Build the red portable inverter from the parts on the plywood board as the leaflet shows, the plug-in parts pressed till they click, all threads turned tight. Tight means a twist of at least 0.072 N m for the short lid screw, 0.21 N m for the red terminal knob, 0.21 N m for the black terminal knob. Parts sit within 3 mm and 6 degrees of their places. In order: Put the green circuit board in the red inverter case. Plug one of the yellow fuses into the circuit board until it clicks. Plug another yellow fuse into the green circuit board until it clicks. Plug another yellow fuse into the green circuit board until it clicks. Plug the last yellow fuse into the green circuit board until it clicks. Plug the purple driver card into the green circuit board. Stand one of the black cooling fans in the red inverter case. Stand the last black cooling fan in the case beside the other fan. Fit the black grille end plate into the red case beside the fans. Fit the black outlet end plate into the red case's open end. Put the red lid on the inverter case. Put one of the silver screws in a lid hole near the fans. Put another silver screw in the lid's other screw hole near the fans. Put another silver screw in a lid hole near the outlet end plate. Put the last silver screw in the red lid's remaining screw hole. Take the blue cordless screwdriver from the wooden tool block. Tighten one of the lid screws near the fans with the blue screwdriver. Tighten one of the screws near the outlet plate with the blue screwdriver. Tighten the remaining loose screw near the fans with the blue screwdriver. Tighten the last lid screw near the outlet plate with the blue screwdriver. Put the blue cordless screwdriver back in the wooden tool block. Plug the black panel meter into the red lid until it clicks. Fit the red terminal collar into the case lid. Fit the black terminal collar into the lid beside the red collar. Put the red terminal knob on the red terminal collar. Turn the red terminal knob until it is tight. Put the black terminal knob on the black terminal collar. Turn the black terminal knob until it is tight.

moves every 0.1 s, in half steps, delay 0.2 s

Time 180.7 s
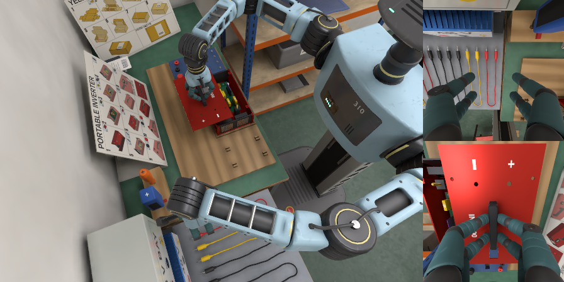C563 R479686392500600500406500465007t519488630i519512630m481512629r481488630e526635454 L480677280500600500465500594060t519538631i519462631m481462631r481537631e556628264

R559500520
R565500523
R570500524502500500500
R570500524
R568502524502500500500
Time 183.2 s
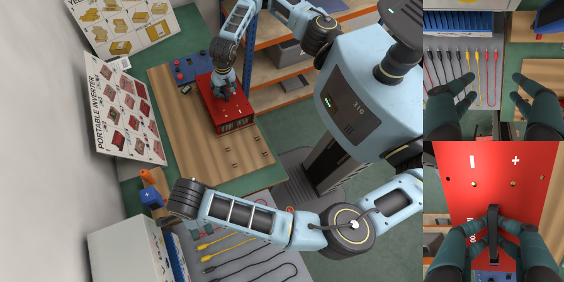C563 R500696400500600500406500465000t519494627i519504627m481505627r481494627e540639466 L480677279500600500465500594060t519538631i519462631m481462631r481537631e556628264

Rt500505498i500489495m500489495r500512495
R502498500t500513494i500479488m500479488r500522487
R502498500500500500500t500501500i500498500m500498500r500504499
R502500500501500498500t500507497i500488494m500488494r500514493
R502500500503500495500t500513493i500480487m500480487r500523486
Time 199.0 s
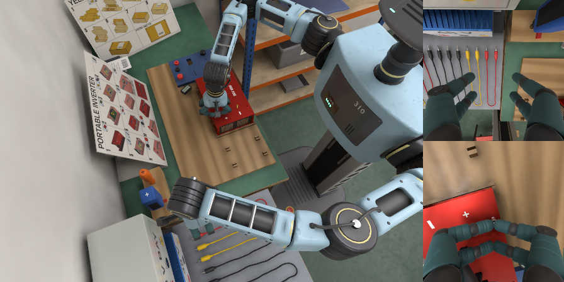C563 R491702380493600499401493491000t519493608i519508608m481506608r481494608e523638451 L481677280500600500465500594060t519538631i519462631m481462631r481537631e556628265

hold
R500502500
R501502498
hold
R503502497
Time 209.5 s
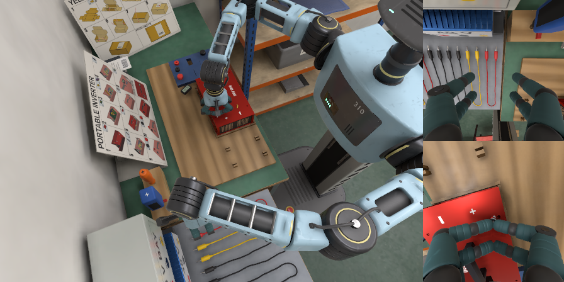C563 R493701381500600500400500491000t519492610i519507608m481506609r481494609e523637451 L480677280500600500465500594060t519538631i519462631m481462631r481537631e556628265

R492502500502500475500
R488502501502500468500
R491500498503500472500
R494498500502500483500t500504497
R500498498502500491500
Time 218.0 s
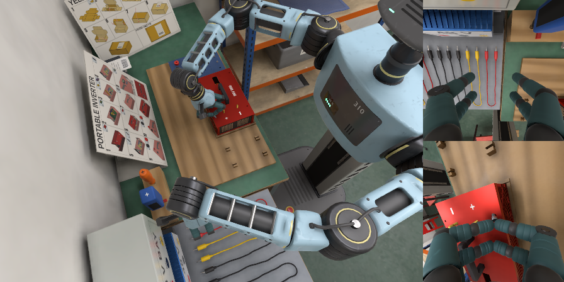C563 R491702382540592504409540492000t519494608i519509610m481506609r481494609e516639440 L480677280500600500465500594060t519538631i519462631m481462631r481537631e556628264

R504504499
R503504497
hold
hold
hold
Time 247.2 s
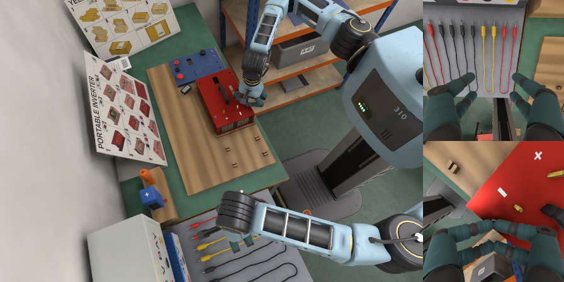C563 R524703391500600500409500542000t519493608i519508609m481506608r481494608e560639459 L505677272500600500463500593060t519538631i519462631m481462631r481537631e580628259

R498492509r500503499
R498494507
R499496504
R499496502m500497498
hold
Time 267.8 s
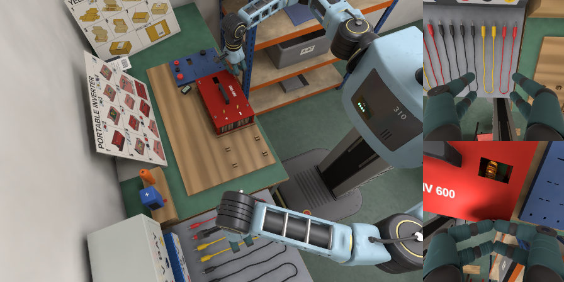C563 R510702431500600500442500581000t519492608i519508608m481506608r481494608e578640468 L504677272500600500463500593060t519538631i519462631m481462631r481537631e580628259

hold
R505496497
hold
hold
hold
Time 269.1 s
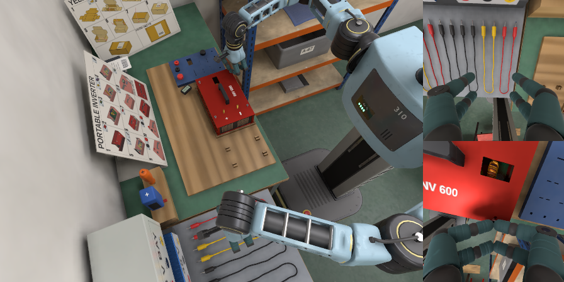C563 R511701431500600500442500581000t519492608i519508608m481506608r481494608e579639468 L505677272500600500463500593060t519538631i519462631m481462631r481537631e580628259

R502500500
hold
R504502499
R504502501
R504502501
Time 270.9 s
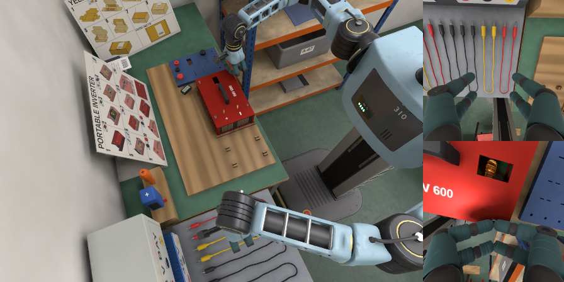C563 R510703432500600500442500581000t519493608i519508608m481506608r481494608e578639468 L505677272500600500463500593060t519538631i519462631m481462631r481537631e580628259

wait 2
R502500500
R502496500
R502494500
R503490497
R505488497
R507486496i500496498m500497499
R509490496r500503499
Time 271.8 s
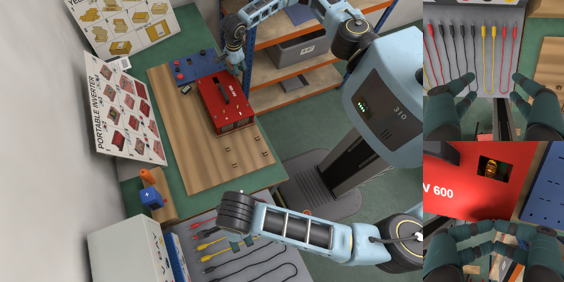C563 R510703432500600500442500581000t519492609i519508608m481506608r481494608e578639468 L504677272500600500463500593060t519538631i519462631m481462631r481537631e580628259

R509492496
R507496496
R505496497t500502499m500497498
hold
hold
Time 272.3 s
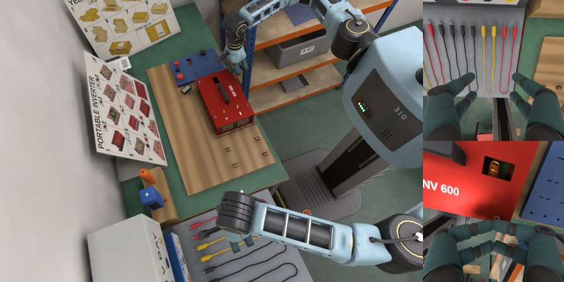C563 R512701431500600500442500581000t519493608i519506608m481506608r481494608e579639468 L505677272500600500463500593060t519538631i519462631m481462631r481537631e580628259

Rt500501500i500499500m500498499r500502499
R504498499
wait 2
R510486483500488500500m500498499
R518472465500476500500
R530452437500458500500r500502499
R537440418500446500500
R544432404500438500500
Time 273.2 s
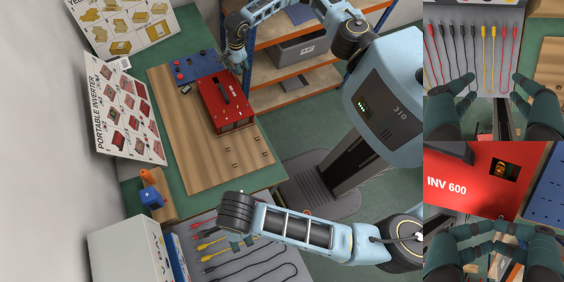C563 R513699429500600500437500578000t519493608i519507609m481506609r481494609e579639468 L505677272500600500463500593060t519538631i519462631m481462631r481537631e580628259

R546430402500434498500
R546428402500432498500
R544430404500434498500m500499499
R537440418500446498500
R530454439500460498500
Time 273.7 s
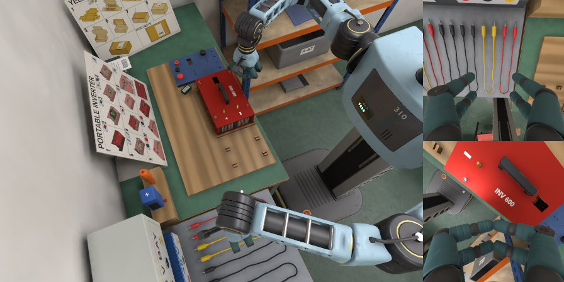C563 R522684408499600500408499539000t519493608i519507609m481506609r481494609e571638465 L505677272500600500463500593060t519538631i519462631m481462631r481537631e580628259

R520474464500476498500r500501499
hold
R505496495
hold
hold
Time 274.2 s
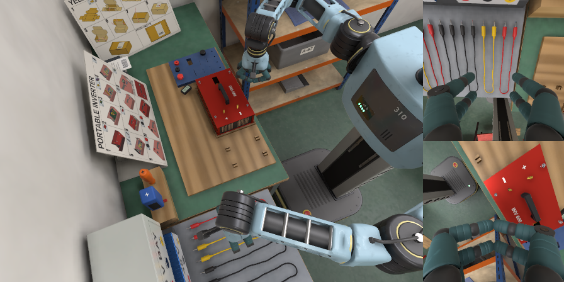C563 R526677398500600500401500517000t519493608i519507609m481507609r481493609e565638462 L505677272500600500463500593060t519538631i519462631m481462631r481537631e580628259

Rm500498499r500502499 B502500495
B507501482
B514502464
B520502448
B524501438
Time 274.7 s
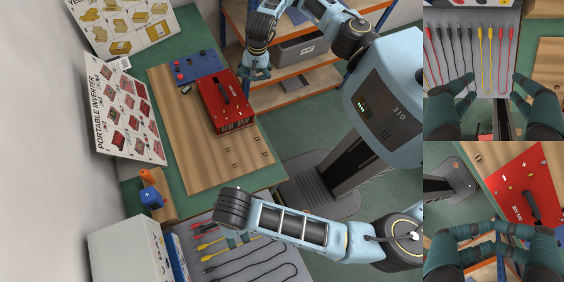C563 R527676402500600500402500521000t519493608i519507609m481507609r481494609e567638464 L499676277500600500467500595060t519538631i519462631m481462631r481537631e573628260

B525501437
B522502443
B517502457
B509501476
hold
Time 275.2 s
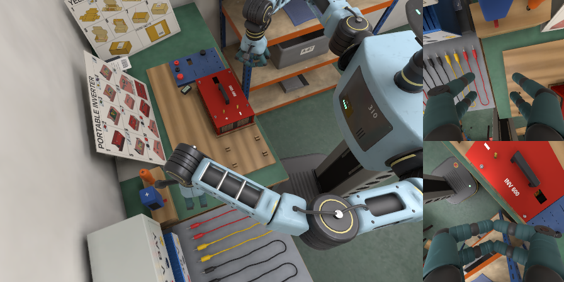C563 R527677417500600500408501539000t519493608i519507609m481507609r481494609e579638470 L477677300500600499486501599060t519538631i519462631m481462631r481537631e550628268

hold
hold
hold
hold
hold
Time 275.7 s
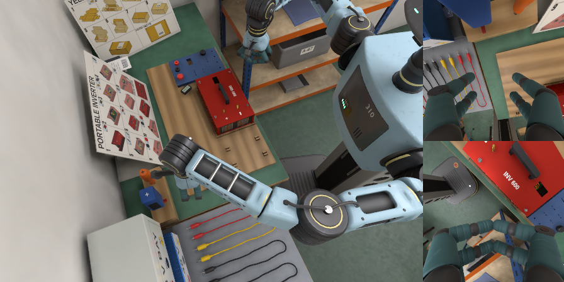C563 R528676419500600500409500541000t519493608i519507609m481507609r481494609e582638471 L475676304500600500488500599060t519538631i519462631m481462631r481537631e544628271

hold
hold
L499500496495496512500t500503500i500497500m500497500r500504500
L493502496490492525500
L484506494483488546500m500497500
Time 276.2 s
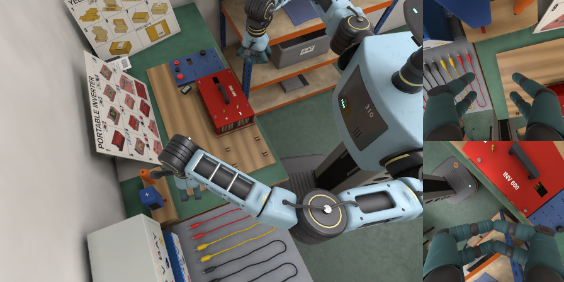C563 R528676419500600500409500541000t519493608i519507609m481507609r481494609e582638471 L475677303499600499488501599061t519539631i519461631m481462631r481538631e544628270

L480508493478484559500
L478508493476482570500
L476510494475480572500
L476510494475480572500
L474512494475480572500
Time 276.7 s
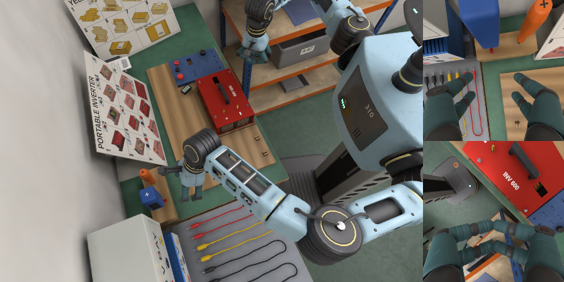C563 R528676419500600500409500541000t519493608i519507609m481507609r481494609e582638471 L469678302459589481474509596066t519541631i519459631m481459631r481541631e548624261

L471512493475482572500
L471512493475480572500
L471512493473480573500
L471512493472480571500
L474510494476482562500
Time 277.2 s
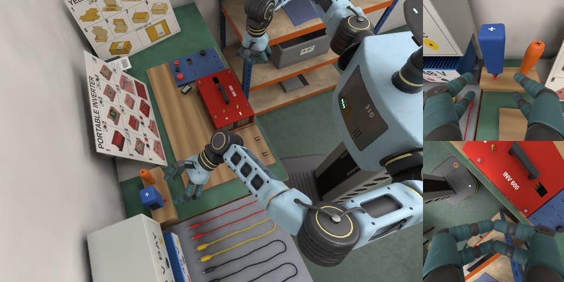C563 R528676419500600500409500541000t519493608i519507609m481507609r481494609e582638471 L461680300425552458455507589066t519541631i519459631m481459631r481541631e546626265

L478508495480486552500
L486504495486490536500
L493502496490494525500
L499500496495496514500
L501500498
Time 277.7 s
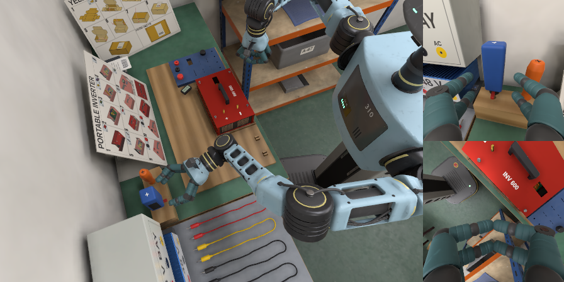C563 R528677419500600500409500541000t519493608i519507609m481507609r481494609e582638471 L457681299418519447446501584066t519541631i519459631m481459631r481541631e543633274

L501500498499498504500
hold
hold
L503498497500500500500
hold
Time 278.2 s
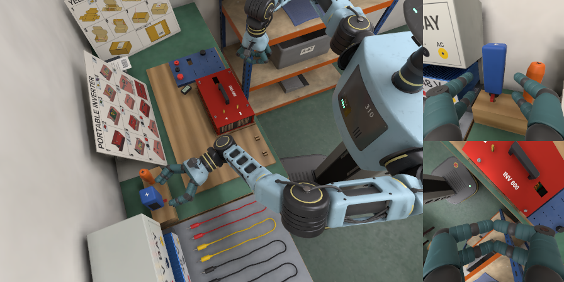C563 R528676419500600500409500541000t519493608i519507609m481507609r481494609e582638471 L456681299418514445444500583066t519541631i519459631m481459631r481541631e542635277

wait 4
L501500498
L501500496
hold
hold
hold
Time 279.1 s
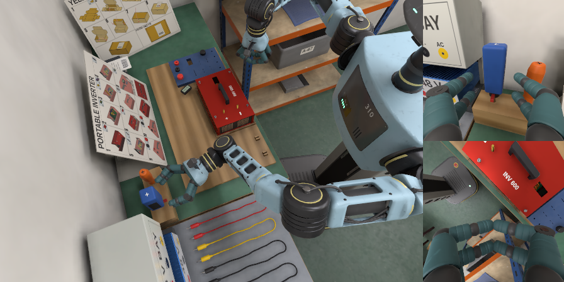C563 R528676419500600500409500541000t519493608i519507609m481507609r481494609e582638471 L456681299418514445444500583066t519541631i519459631m481459631r481541631e542635277

L483500488500502500500
L466504478
L453506470
L456506472500502500500
L468502479
L483502488t500494500i500506500m500506500r500493500
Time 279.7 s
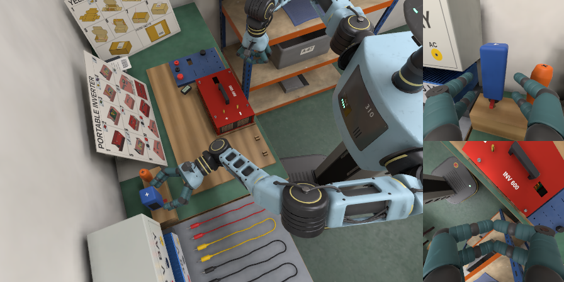C563 R528676419500600500409500541000t519493608i519507609m481507609r481494609e582638471 L450682295417514445445500583066t519541631i519459631m481459631r481541631e542637277

L494498493t500488500i500512500m500512500r500487500
Li500512500m500512500
Lt500488500i500512500m500512500r500488500
Lt500496499i500507499m500507499r500494499
Lt500486496i500521494m500521494r500479494
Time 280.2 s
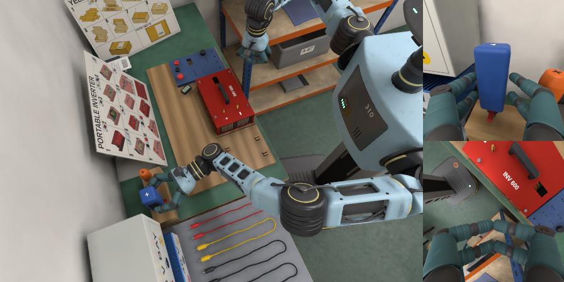C563 R528676419500600500409500541000t519493608i519507609m481507609r481494609e582638471 L447683293417514446445500584048t519532631i519467631m481468631r481532631e542638277

Lt500476491i500535485m500536484r500465485
Lt500470487i500542478m500544477r500458478
hold
L504492499m500542478
L504484499t500473489i500540479r500460479
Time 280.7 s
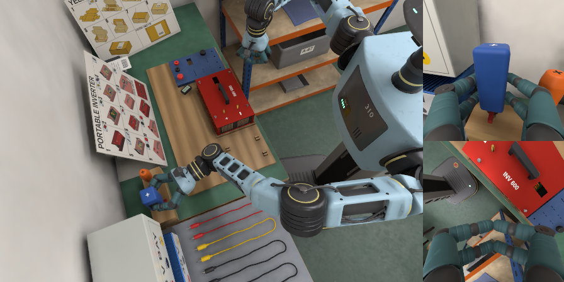C563 R528676419500600500409500541000t519493608i519507609m481507609r481494609e582638471 L446683293417514446446500584036t519526630i519474630m481473631r481525630e542638277

L503472497
L503462497
L503456497i500540480m500541479r500461480
L504450499
L502446500
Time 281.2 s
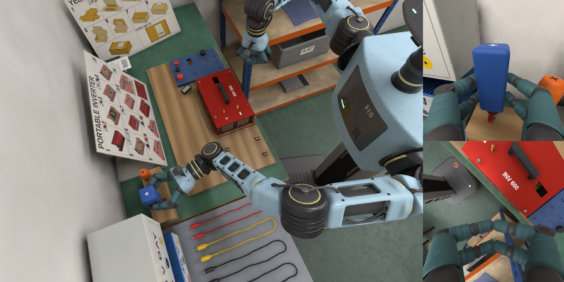C563 R528677419500600500409500541000t519493608i519507609m481507609r481494609e582638471 L447679293417514446446500584036t519526630i519474630m481473631r481525630e542636276

L502440500
L501432498
L506428500500502500500
L517446518502512493500t500474490i500539480
L532468544505526486500
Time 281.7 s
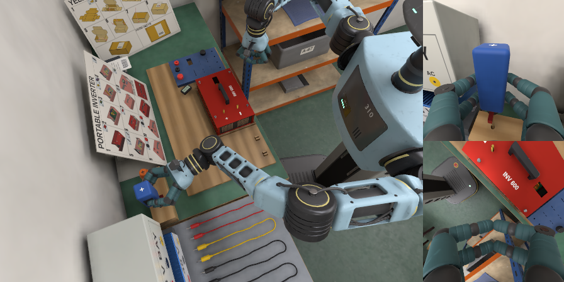C563 R528677419500600500409500541000t519493608i519507609m481507609r481494609e582638471 L446668293417514446446500584036t519526630i519474630m481473631r481525630e543629274

L549484574509544477500
L566490601511558470500e531452449
L577492617511568468500e532454449
L579492625509572471500e530464455
L579492625504574476500e526472465
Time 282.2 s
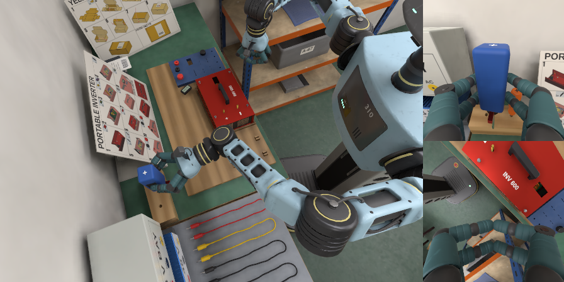C563 R528677419500600500409500541000t519493608i519507609m481507609r481494609e582638471 L453661305410526466465502594036t519526630i519474630m481473631r481525630e547620266

L577492625503574481500e520480474
L577494625502574491500e515492478
L577494625504574501500e506506482
L579496625506576509500e499520486
L578498623508574515500e493532487
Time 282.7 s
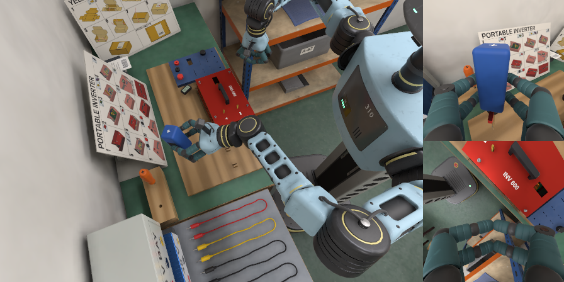C563 R528676419500600500409500541000t519493608i519507609m481507609r481494609e582638471 L469660333411542516518500598036t519526630i519474630m481473631r481525630e552614259

L575498619513572519500e484568485
L572500614520568522500e477636481
Re497500497 L562500600524560521500e481680482
L551500580523552519500e490674494
L537498559518538516500e498630509
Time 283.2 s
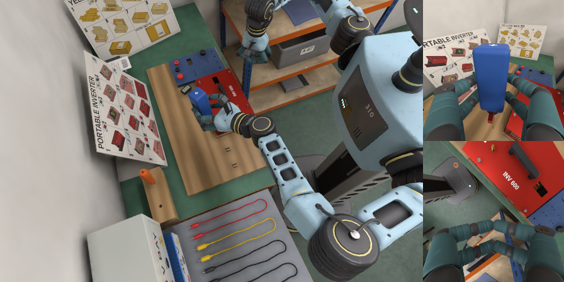C563 R528676419500600500409500541000t519493608i519507609m481507609r481494609e582638471 L487660363431529566569499573036t519526630i519474630m481473631r481525630e549633255

L527496541514528513500e502584510
L519496526511518510500
L512498514
L507500504
hold
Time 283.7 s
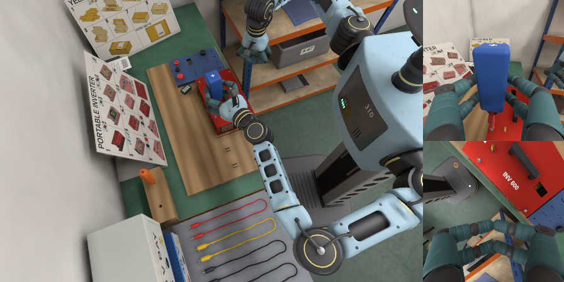C563 R528676419500600500409500541000t519493608i519507609m481507609r481494609e582638471 L493659374446516583584500555036t519526630i519474630m481473631r481525630e549650257

hold
hold
hold
L500504494
L496510491e504514499
L493514487e506522499
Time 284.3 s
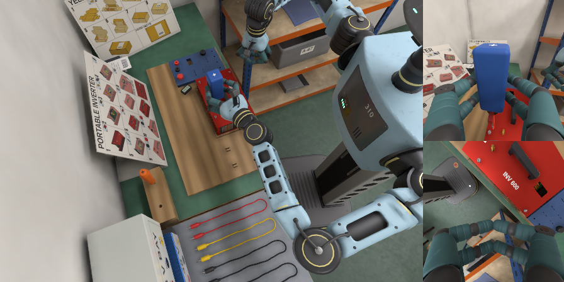C563 R528676419500600500409500541000t519493608i519507609m481507609r481494609e582638471 L494659375447514584584500554036t519526630i519474630m481473631r481525630e549652257

L493514487e506520499
L496512491e506520499
L500510494e504516501
L503506497e503516503
L504506499e503516503
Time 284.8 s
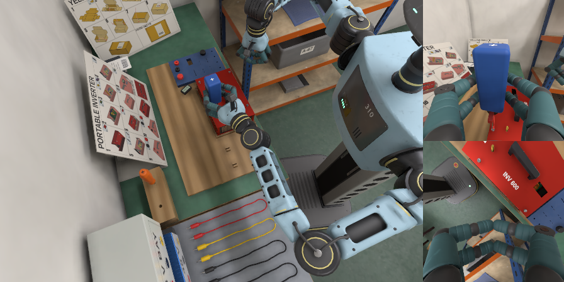C563 R528676419500600500409500541000t519493608i519507609m481507609r481494609e582638471 L492663373447514584584500554036t519526630i519474630m481473631r481525630e550655256

L504506499e503516503
L502508500e503516503
L501512498e503516503
L501514498e505518503
Le505516503
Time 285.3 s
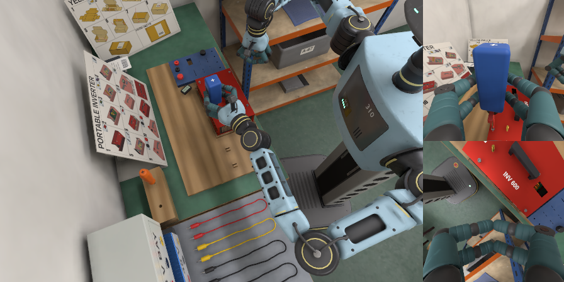C563 R528676419500600500409500541000t519493608i519507609m481507609r481494609e582638471 L493664374447513584585500553036t519526630i519474630m481473631r481525630e551659257

hold
Le503512503
hold
L500512500e503514503
Le503514503
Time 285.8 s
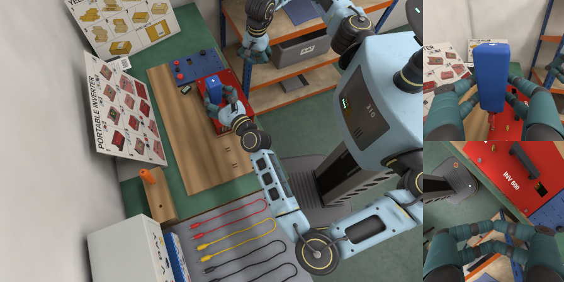C563 R528676419500600500409500541000t519493608i519507609m481507609r481494609e581637471 L493664373447513584585501553036t519526630i519474630m481473631r481525630e552661257

hold
Le505516503
L500512498
Le505516505
hold
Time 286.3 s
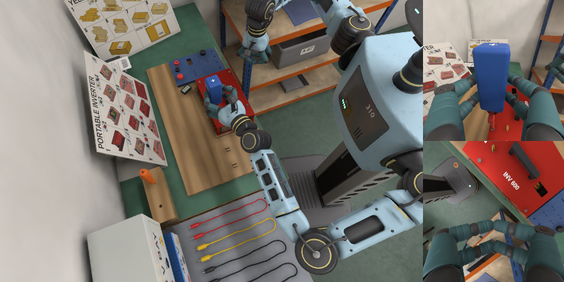C563 R528676419500600500409500541000t519493608i519507609m481507609r481494609e581638471 L493664373447513584585500553036t519526630i519474630m481473631r481525630e552664258

L502512500e505516505
Le505514503
L502512500
hold
hold
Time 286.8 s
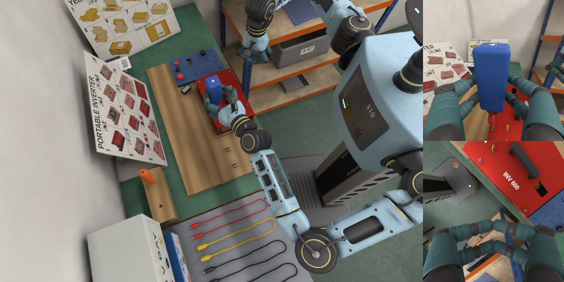C563 R528676419500600500409500541000t519493608i519507609m481507609r481494609e581638471 L493664373447513584585500553036t519526630i519474630m481473631r481525630e553667258

L500512500
hold
hold
hold
Lt500475491r500461479
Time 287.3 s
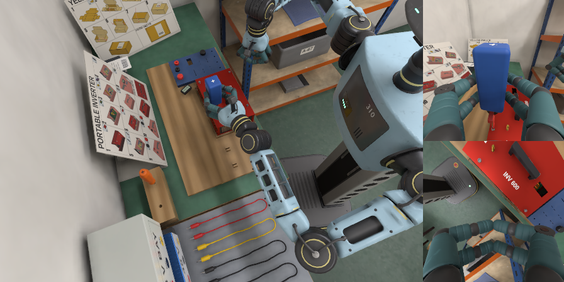C563 R528676419500600500409500541000t519493608i519507609m481507609r481494609e581638471 L493664373447513584585500553036t519526630i519474630m481473631r481525630e553667258

L501512498
hold
hold
hold
L500512500e503508503
